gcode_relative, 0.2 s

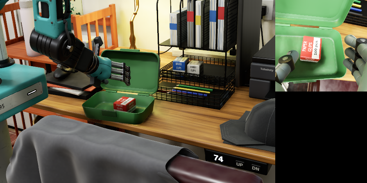R 325 272 875, 7 80 -60, 95 13 28, 65, tips 0 -40 122, 19 38 123, 0 40 123, -19 39 123. Camera 978 -633 1283, -50 78 -38, 85 52 -5

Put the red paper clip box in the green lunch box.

G91 G1 X7.9 Y-8.5 Z27.1 A0.0 B0.0 C0.0 S64.3
